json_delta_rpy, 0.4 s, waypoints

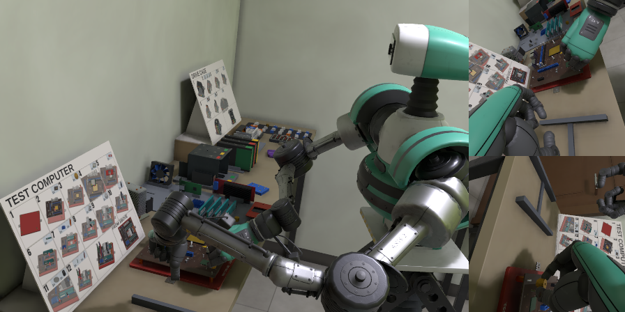R 446 20 885, 47 -44 -77, 71 70 4, 4, tips 15 34 124, 16 60 125, 7 45 63, -10 43 56, -22 41 51. L 527 193 966, -1 0 -100, -17 98 0, 10, tips 17 -29 106, 17 -65 107, 6 -43 74, -10 -40 66, -21 -39 60. Base. Camera 434 1057 1565, -1 -94 -35, -99 -3 10

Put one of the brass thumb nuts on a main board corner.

{"right": {"position": {"x": -0.6, "y": 0.7, "z": -4.4}, "rotation": {"roll": 0.5, "pitch": -0.2, "yaw": 0.1}, "grip": 0.00, "thumb": {"thumb_x": 0.7, "thumb_y": 8.2, "thumb_z": -2.2}, "index": {"index_x": 1.0, "index_y": -8.1, "index_z": -2.8}, "middle": {"middle_x": 0.0, "middle_y": 0.0, "middle_z": -0.1}, "ring": {"ring_x": 0.1, "ring_y": -0.5, "ring_z": 0.1}, "little": {"little_x": 0.9, "little_y": -1.0, "little_z": 0.8}}, "left": {"position": {"x": 0.1, "y": -0.5, "z": 0.1}, "thumb": {"thumb_x": 0.0, "thumb_y": 0.1, "thumb_z": 0.0}, "index": {"index_x": -0.1, "index_y": 0.8, "index_z": 0.4}, "middle": {"middle_x": -0.1, "middle_y": 0.2, "middle_z": 0.5}, "ring": {"ring_x": -0.1, "ring_y": -0.1, "ring_z": 0.0}, "little": {"little_x": 0.5, "little_y": 0.2, "little_z": -0.6}}, "base": {"forward": 0.3, "left": -0.5, "turn_left": 0.0}}
